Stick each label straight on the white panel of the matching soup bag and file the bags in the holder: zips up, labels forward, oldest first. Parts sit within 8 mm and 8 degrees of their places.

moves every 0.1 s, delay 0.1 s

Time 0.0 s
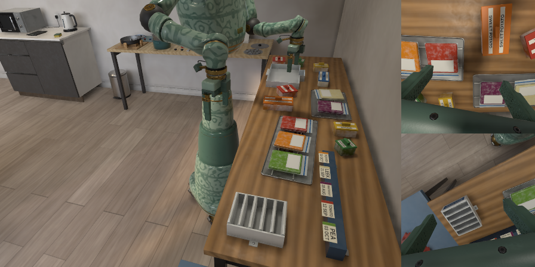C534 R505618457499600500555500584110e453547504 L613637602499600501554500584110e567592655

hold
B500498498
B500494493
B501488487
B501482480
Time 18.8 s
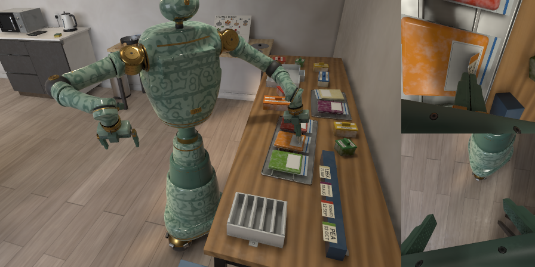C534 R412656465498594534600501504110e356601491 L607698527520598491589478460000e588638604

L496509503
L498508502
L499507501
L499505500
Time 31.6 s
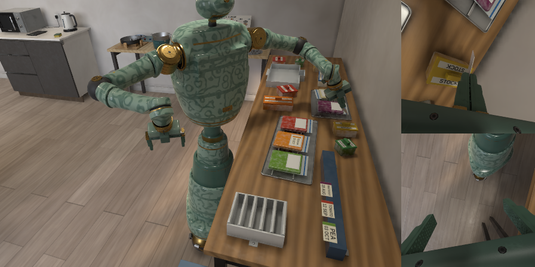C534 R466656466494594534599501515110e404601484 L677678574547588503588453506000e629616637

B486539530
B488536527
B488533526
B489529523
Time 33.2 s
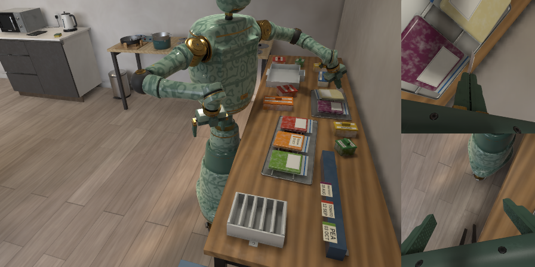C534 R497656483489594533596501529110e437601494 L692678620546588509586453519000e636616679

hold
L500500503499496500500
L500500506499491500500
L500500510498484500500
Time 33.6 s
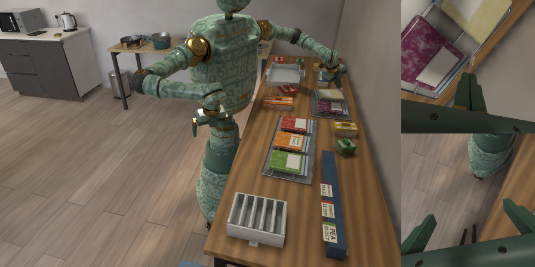C534 R497656483489594533596501529110e436601494 L692678621545588512584453527000e636616679

L500500513497477501500
L501500514497474501500
L500500515496472500500
L499500516496472500500
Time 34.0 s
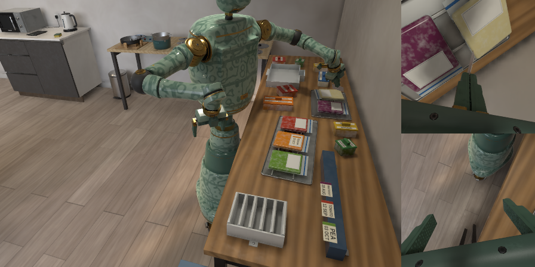C534 R497656483489594533596501529110e436601494 L691678628537590524566456561000e636618677

L500500516496472501500
L500500515497472501500
L499500515497472500500
L499501515496472500500
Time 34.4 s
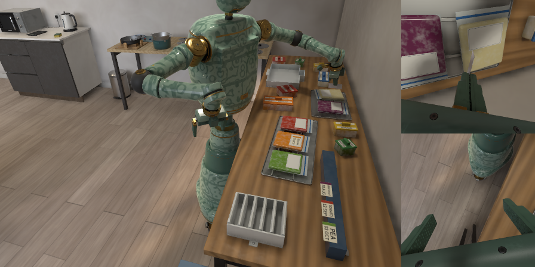C534 R497656483489594533596501529110e436601494 L691678634527591532539459583000e637618676

L499501515496472501500
L499500514496473501500
L498500514496473500500
L498500513497472500500
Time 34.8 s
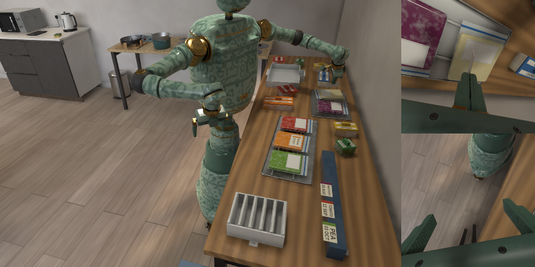C534 R497656483489594533596501529110e436601494 L690679640512593534501465594000e638616676

L499500514497472501500
L499500513496472501500
L499500513496472500500
L499500512496473500500
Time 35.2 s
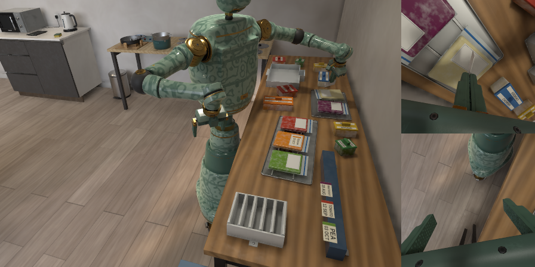C534 R497656483489594533596501529110e436601494 L689679646496595531456471585000e638614676

L499500512496472500500
L500500512496472501500
L500501512496473501500
L500500512496473500500
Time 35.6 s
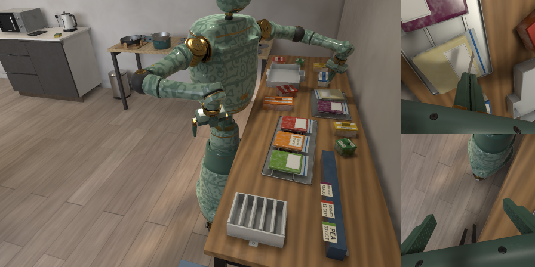C534 R497656483489594533596501529110e436601494 L689679651484597521425475561000e638611678

L500500512496472500500
L500500511497473501500
L500502510497474501500
L500507509497479500500
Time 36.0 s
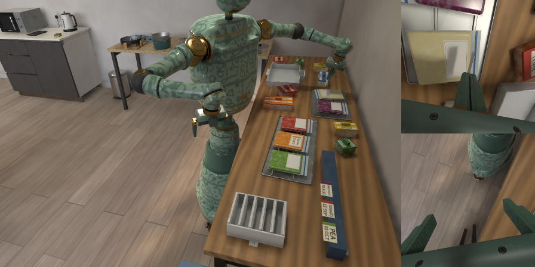C534 R497656483489594533596501529110e436601494 L688680655478597509408476531000e637608681

L500512507498486500500
L499514504499492500500
L499512501e497510500
L499507500e498507500
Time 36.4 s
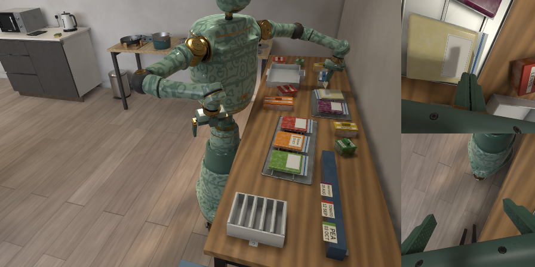C534 R497656483489594533596501529110e436601494 L688686657478597504404477517000e636610681

L499502500500500500500
hold
hold
L500506500
L501512499500501500500
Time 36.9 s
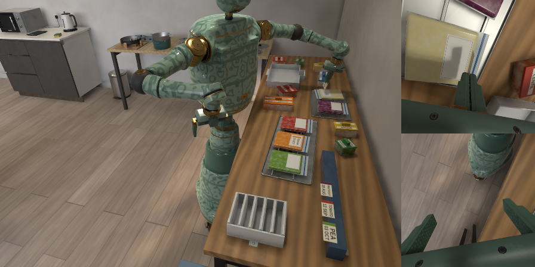C534 R497656483489594533596501529110e437601494 L688686657478597504404477517000e636611681

L502519498500502500500
L503523498500503499500
L505521498
L507516498
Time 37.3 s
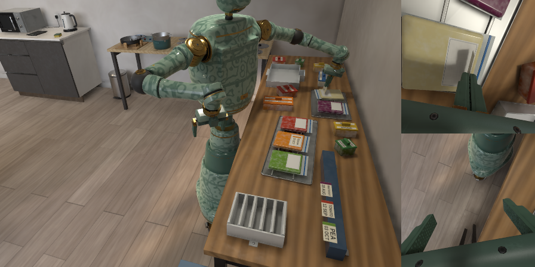C534 R497656483489594533596501529110e436601494 L689695657478597505405477520000e637619676

L507514498
L506512498
L504510499
L502508499
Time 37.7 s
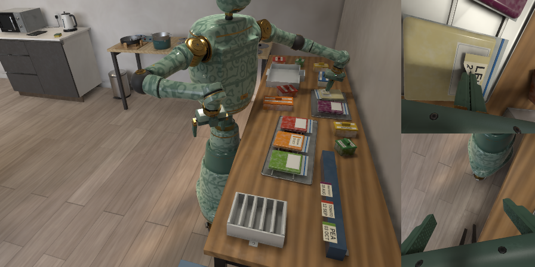C534 R497656483489594533596501529110e437601494 L692701656478597505405477520000e638624670

L501506500
L500504500
L500503500
hold
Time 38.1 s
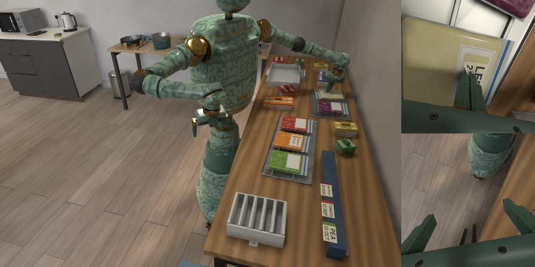C534 R497656483489594533596501529110e436601494 L692703656478597505405478521000e638625669

hold
L500500500
L500499500
hold
L500498500499500500514
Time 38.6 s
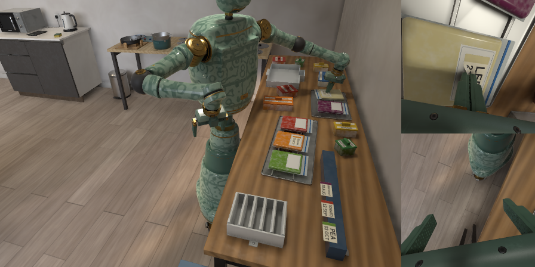C534 R497656483489594533596501529110e437601494 L692703656478597505405478521000e638625669

hold
L500499500500500500500
hold
L500498500
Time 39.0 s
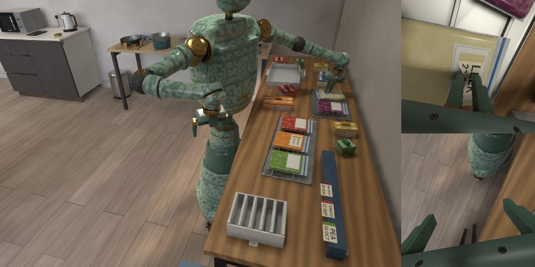C534 R497656483489594533596501529110e436601494 L692702656478597505405478521014e638625669

L499491500
L499481501
L499468502
L498460501
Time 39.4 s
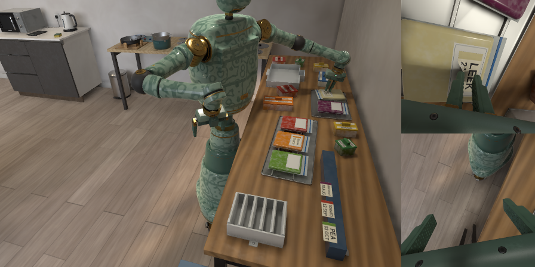C534 R497656483489594533596501529110e437601494 L692697656478598505405478521014e638620674

L498465501
L499476500
L499487500
hold
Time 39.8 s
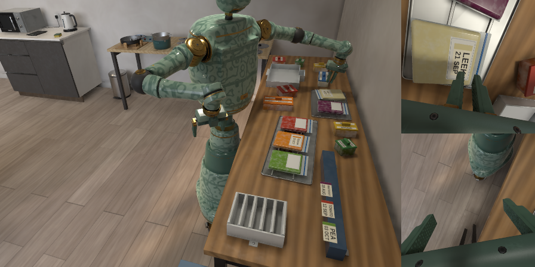C534 R497656483489594533596501529110e437601494 L692683656478598505405478521014e638613678

hold
hold
hold
B502496495
B506488485
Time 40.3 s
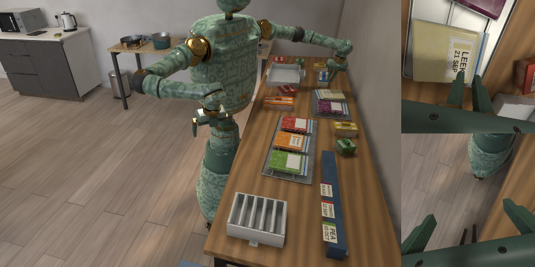C534 R497656483489594533596501528110e436601494 L692683655478597505405478521014e638613677

B510478474
B514470463
B518462454
B520455446
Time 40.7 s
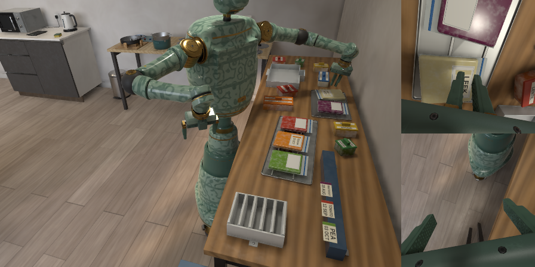C534 R482656475492594534598501520110e419601491 L691683629479597506407478529014e639613651

B522450440
B524445433
B526441429
B526439427
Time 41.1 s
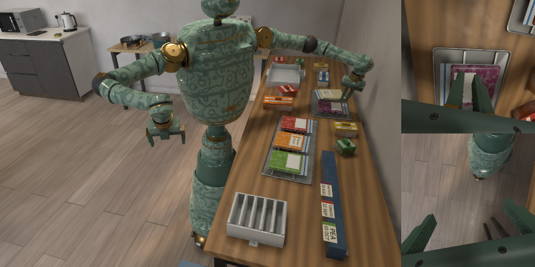C534 R447656463499594534600501500110e387601491 L682683574480597511415477547014e635613603

B526438426
B526438425
B526440428
B525444432
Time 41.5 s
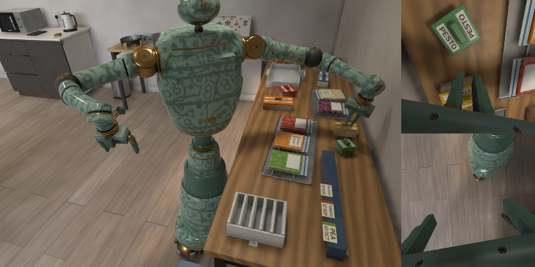C534 R403656458507594534598501478110e351601498 L657683512483597515427477565014e618613552

B523448438
B520454444
B518460452
B515468461
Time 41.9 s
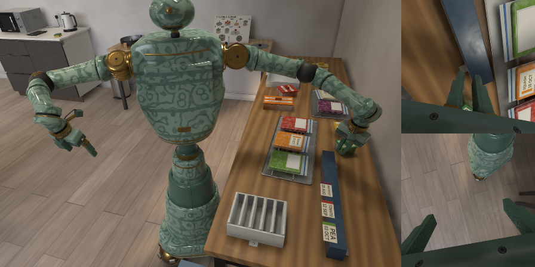C534 R364656461514594532591501459110e325601509 L624683464487597518442478578014e598613516

B511477471
B507485481
B504493492
hold
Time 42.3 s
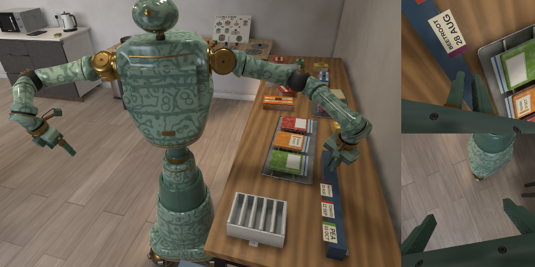C534 R352656464516594531588501453110e317601514 L612683450488597519447478582014e589613504

hold
hold
hold
hold
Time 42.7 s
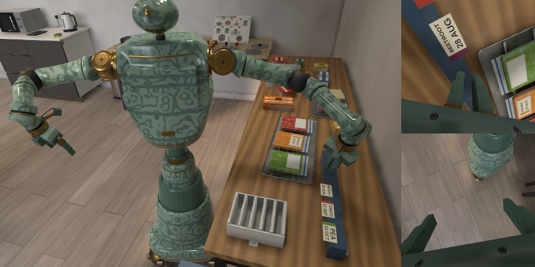C534 R353656464516594531588501453110e317601514 L613683450488597519447478582014e589613504

hold
hold
L499500500501504499530
L497499500502509498500
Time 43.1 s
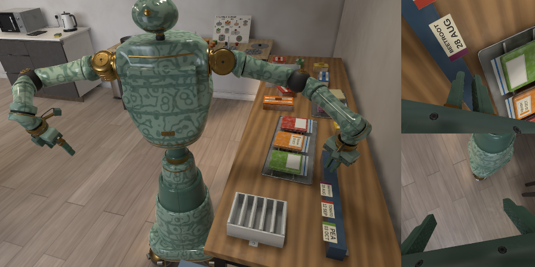C534 R353656464515594531588501453110e317601514 L612683450489597520448477583025e589613504

L495500500504516497500
L495500501505522496500
L494500500506525495500
L494499500506526494500
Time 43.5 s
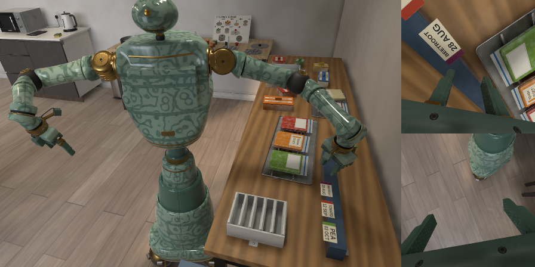C534 R353656464515594531588501453110e317601514 L611683450499596527470474592044e588615502

L493499500506526494500
L493499500506526495500
L494500499506527495500
L494500498506527495500
